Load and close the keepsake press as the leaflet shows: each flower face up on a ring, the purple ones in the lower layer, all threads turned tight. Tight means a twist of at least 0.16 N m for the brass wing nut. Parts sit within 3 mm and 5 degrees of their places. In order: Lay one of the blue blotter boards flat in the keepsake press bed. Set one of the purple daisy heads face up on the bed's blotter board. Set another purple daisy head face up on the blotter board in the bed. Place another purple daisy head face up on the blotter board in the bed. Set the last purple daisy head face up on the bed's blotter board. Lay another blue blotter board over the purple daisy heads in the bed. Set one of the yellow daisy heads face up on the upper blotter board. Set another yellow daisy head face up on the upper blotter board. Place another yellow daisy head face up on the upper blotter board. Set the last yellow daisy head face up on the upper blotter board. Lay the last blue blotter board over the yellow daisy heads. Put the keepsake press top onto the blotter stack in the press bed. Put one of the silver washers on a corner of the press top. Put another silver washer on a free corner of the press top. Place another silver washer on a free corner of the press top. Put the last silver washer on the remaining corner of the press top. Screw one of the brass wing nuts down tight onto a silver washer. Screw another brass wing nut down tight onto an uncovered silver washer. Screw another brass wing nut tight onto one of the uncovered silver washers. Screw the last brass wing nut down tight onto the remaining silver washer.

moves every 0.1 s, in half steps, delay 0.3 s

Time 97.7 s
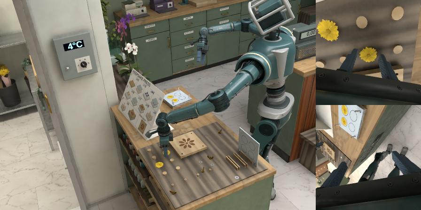C532 R556742753483582445531557576110e640691785 L488785576500600500502500600052e555701564

hold
hold
L501500502500500500497
hold
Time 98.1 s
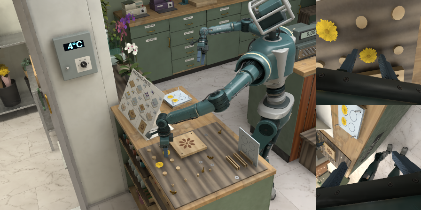C532 R556742753483582445531557576110e640691785 L488785576500600500502500600049e555701564

L500500500500500500497
hold
L500500500500500500497
hold
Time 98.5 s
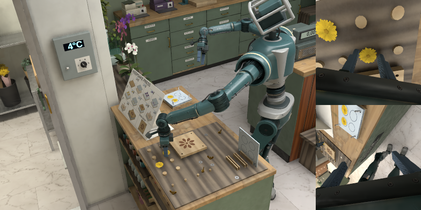C532 R556742753483582445531557576110e640691785 L488785576500600500502500600043e555701564

L500500500500500500497
hold
L500500500500500500497
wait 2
L507466508
L513432523502500499500
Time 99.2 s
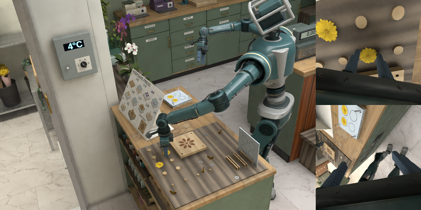C532 R556742753483582445531557576110e640691785 L488785576500600500502500600039e555701564

L524414547506502498500
L533414571508502498500
L537414583508502498500
L537418589510502497500
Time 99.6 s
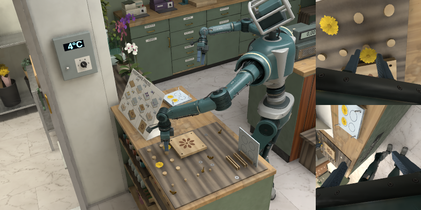C532 R556742753483582445531557576110e640691785 L490776580500600501502499600039e557698562

L534424594510502497500
L532430601507502496500
L527440607505502496500
L524450612505502496500
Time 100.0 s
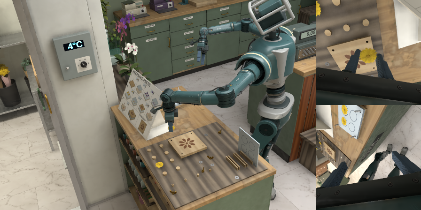C532 R556742753483582445531557576110e640691785 L498757598501600507504493600039e562692558

L521460615e449526546
L518472618503500495500e445522556
L513484623
L509496624499498496500
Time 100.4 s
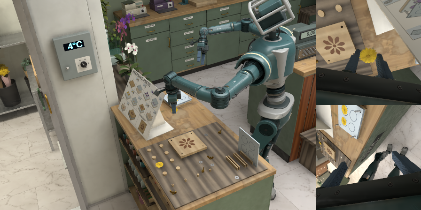C532 R556742753483582445531557576110e640691785 L504745622503599511505489599039e556696563

L507508623
L506516619498498499500
L503526618496496499500
L501534618496496501500
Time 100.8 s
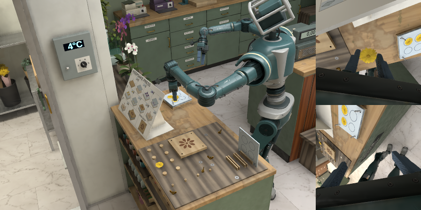C532 R556742753483582445531557576110e640691785 L506742650506599512503488599039e543701579

L503540616496496501500
L504544613494496502500
L504550612495494504500
L504552612495494504500
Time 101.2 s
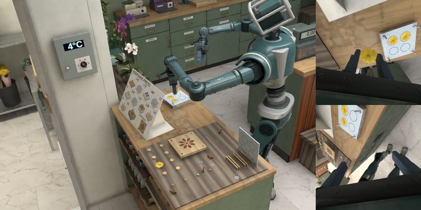C532 R556742753483582445531557576110e640691785 L507748676506599509501491600039e534707601

L506552607495494504500
L509554608495494506500
L513554607494494508500
L514550598495494510500
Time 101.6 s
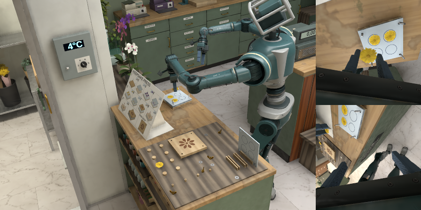C532 R556742753483582445531557576110e640691785 L508759701505600504497496600039e532711627

L509530560498496507500
L501510518
hold
hold
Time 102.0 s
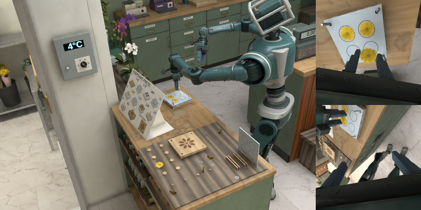C532 R556742753483582445531557576110e640691785 L511771723501600499492501600039e540712653

hold
hold
L500532500
L500562500
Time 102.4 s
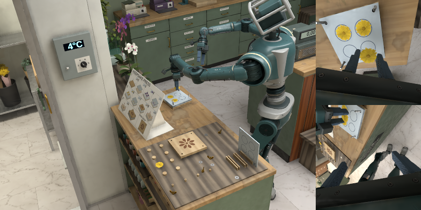C532 R556742753483582445531557576110e640691785 L511771724500600500492500600039e541712656

L500558500
L500538500500500500508
L500518500
hold
